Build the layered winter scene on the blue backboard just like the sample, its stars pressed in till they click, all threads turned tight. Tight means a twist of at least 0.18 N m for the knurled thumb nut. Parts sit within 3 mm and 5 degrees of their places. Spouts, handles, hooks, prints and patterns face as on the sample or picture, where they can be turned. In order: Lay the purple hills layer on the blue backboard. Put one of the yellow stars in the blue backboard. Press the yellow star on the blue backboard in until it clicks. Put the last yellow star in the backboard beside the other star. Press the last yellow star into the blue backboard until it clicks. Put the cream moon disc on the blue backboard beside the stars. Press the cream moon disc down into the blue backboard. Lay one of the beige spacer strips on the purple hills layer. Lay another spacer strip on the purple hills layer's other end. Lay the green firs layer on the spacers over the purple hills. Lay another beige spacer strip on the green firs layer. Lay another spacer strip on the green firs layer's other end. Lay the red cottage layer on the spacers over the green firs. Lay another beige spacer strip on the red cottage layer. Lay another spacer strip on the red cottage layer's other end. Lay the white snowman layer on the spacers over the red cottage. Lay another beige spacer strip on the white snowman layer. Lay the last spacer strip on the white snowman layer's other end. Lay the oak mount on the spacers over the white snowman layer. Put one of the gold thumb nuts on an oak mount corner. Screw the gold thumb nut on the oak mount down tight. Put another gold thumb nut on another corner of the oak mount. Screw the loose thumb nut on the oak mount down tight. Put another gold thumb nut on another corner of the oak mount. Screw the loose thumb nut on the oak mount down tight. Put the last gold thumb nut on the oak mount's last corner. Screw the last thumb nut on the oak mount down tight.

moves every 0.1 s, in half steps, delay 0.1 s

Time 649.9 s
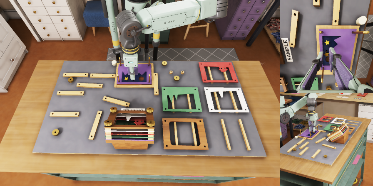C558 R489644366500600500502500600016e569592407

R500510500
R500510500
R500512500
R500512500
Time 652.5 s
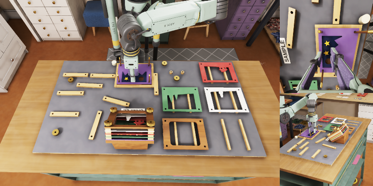C558 R489647366500600500502500600025e569593407

hold
hold
hold
hold
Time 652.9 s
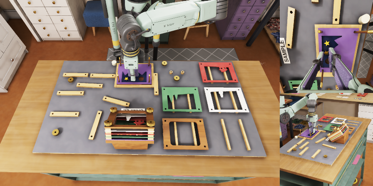C558 R489647366500600501502499600010e569593406

hold
R500502500
R500506500
R500510500
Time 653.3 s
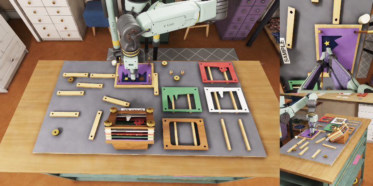C558 R489647366500600501502499600000e569593406

R500512500
R500512500
R500512500
R500514500
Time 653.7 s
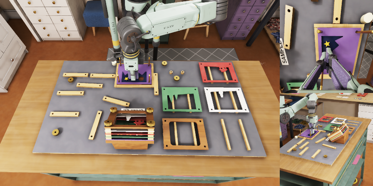C558 R489649366500600500502500600000e569594406

R500518500
R500522500
hold
hold
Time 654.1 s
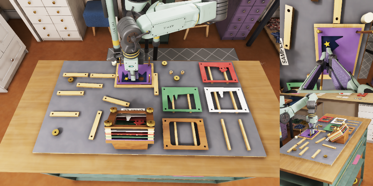C558 R489650366500600500502500600000e569594406

R500508500
R497488499
R494450502501504502500
R486414504498508501532
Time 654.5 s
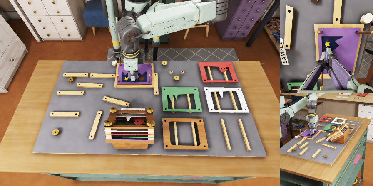C558 R488648366500600501503499600000e569594406

R469408510500512500500
R447424517500514500500e462474463
R425454527500514500500e452490440
R411480543500514500500e446490435
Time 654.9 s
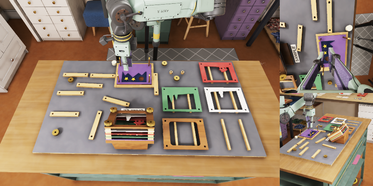C558 R480630369500600500511500599016e564588403

R419496566502514499500e450502437
R435500584500514500500e461502454
R463512587501514502500
R486526578501512502500
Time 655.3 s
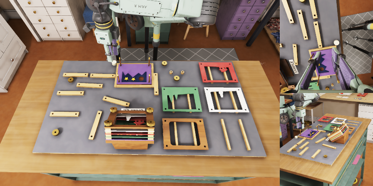C558 R465630384500600500522500598032e554587391

R497550554501510502500
R499566532503508501500
R500560514
R500538504
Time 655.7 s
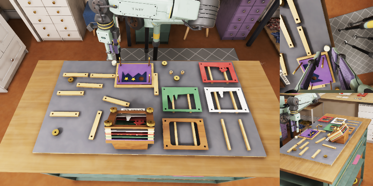C558 R464641394500600500528500596032e554589389

R501518502
hold
hold
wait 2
R499508498
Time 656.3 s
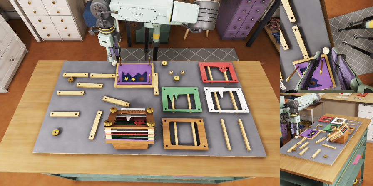C558 R464644394500600501528499596032e554591389

R499518498
R500526500
R500530500
R500526500
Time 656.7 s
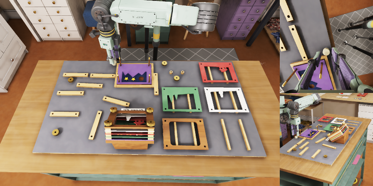C558 R464648394500600501528499596032e554592388

R500518500
R500508500
hold
hold
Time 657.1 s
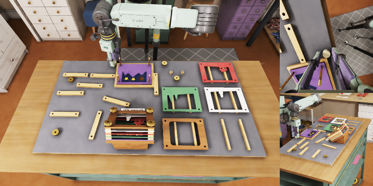C558 R464651394500600501528499596032e554593387

R500500500500500500486
hold
hold
hold
hold
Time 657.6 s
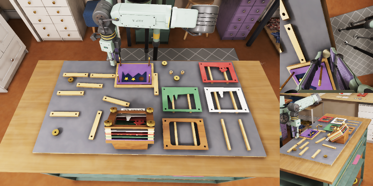C558 R464651394500600501528499596023e554593387

hold
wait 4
R500486500
R500468500
R500442500
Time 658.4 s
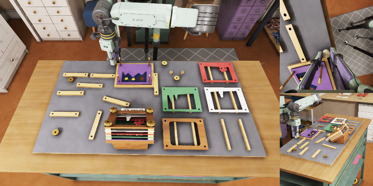C558 R464649394500600501528499596022e554593388

R502422499
R512414492
R526424481
R551448460
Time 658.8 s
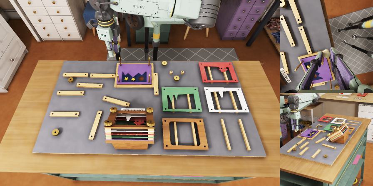C558 R466633393500600500528500596022e554589390

R572476445
R585504436e557550537
R587522435e557532556
R587534435e552514571
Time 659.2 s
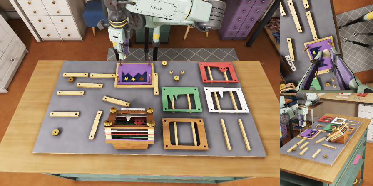C558 R480630381499600501528499596022e563596396

R583540437e543510567
R569548449e533512552
R548552464e519500540
R528544480e513498527
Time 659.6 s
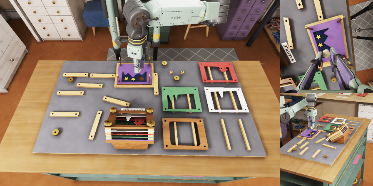C558 R496638369499600501528499596022e573599409

R512532492e506502513
R503516498
R500506500
hold
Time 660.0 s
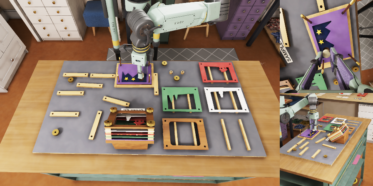C558 R498644368500600501528499596022e575599412

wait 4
R500502500
R500504500
R500508500
R499510498
R499512498
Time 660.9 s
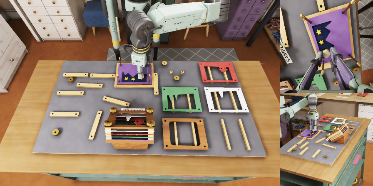C558 R498645368500600501528499596022e575600412

R500512500
R501510502
R500510500
R500512500
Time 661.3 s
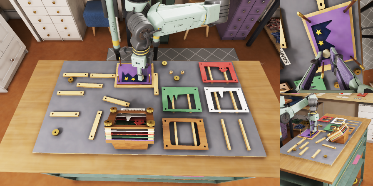C558 R498647367500600501528499596022e575601412

R500512500
R500508500
hold
hold
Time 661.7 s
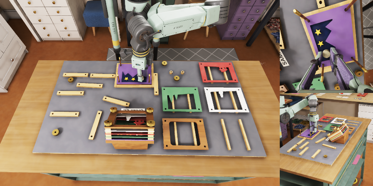C558 R498649367500600501528499596022e575602412

R500500500
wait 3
R500500500500500500510
R500500500500500500509
hold
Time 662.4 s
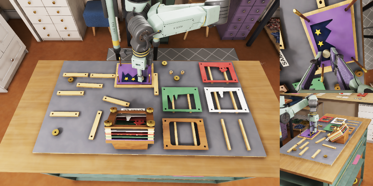C558 R498649367500600501528499596027e575602412

hold
hold
R500498500
R500494500
R500490500
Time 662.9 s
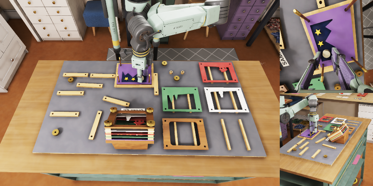C558 R498649368500600501528499596031e575602412

R499490503
R499492503
hold
hold
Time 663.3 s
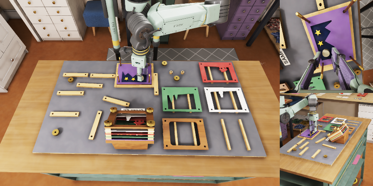C558 R498647368500600501528499596031e575601412

R500500500500500500469
hold
hold
hold
hold
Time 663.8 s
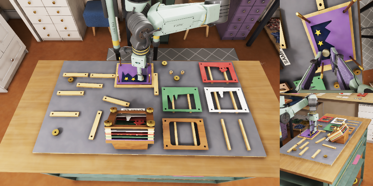C558 R498647368500600501528499596020e575601412

hold
hold
hold
hold
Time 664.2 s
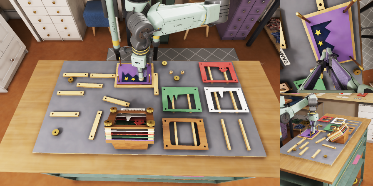C558 R498647368500600501528499596000e575601412

R500504500
R500510500
R500514500
R502516499
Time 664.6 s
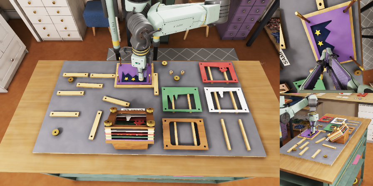C558 R498648368500600501528499596000e575601412

R500514500
R500516500
R499520498
R499526498500500500500
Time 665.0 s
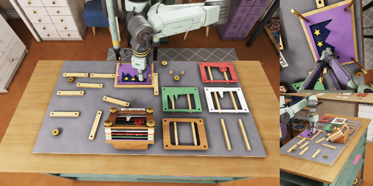C558 R498650368500600500528500596000e576602412

R499530498
R502536499
R502538499
hold
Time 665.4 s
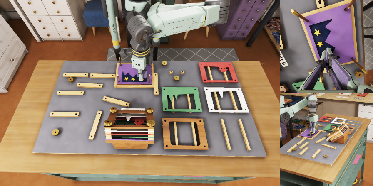C558 R498650368500600500528500596000e576602412

hold
R499526498
R499512498
R499488498
R499466498
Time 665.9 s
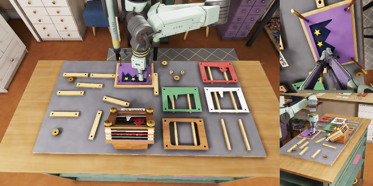C558 R498650368500600500528500596000e575602412

R494458494
R485466484500500500528
R465480460
R449490442500502500500
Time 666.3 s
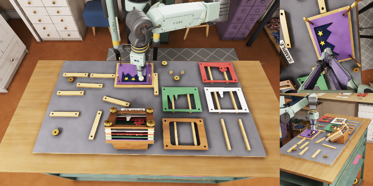C558 R496643366500600500528500596000e573598410

R436496429
R431500425
R430502424498502501500
R436506429
